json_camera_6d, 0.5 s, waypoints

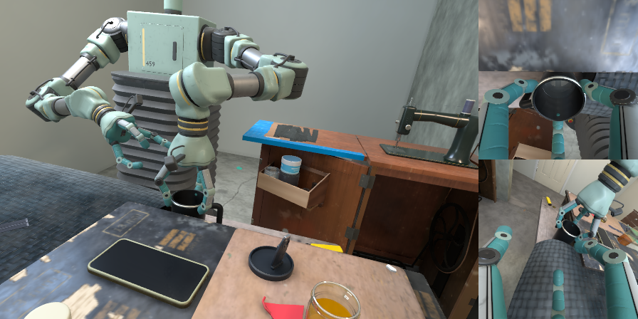R -232 -18 695, 76 59 -28, -50 25 -83, 86, tips 0 -82 146, 31 18 147, -31 18 147. L -108 87 601, -10 93 34, -96 0 -28, 68, tips 0 42 146, 36 -21 146, -36 -21 146. Camera 305, 10 -93 -34
{"right": {"position": [-0.232, -0.018, 0.695], "rotation": [0.418, -0.768, -0.485, -0.499, 0.251, -0.829], "gripper": 0.086, "thumb": [0.000, -0.082, 0.146], "index": [0.031, 0.018, 0.147], "middle": [-0.031, 0.018, 0.147]}, "left": {"position": [-0.108, 0.087, 0.601], "rotation": [0.259, 0.357, -0.897, -0.960, -0.003, -0.279], "gripper": 0.068, "thumb": [0.000, 0.042, 0.146], "index": [0.036, -0.021, 0.146], "middle": [-0.036, -0.021, 0.146]}}

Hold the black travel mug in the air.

{"right": {"position": [-0.215, -0.013, 0.686], "rotation": [0.417, -0.770, -0.483, -0.499, 0.250, -0.830], "gripper": 0.087, "thumb": [0.000, -0.082, 0.146], "index": [0.031, 0.018, 0.147], "middle": [-0.031, 0.018, 0.147]}, "left": {"position": [-0.105, 0.060, 0.595], "rotation": [0.259, 0.357, -0.897, -0.960, -0.003, -0.279], "gripper": 0.053, "thumb": [0.000, 0.019, 0.140], "index": [0.008, -0.004, 0.136], "middle": [-0.009, -0.005, 0.136]}}
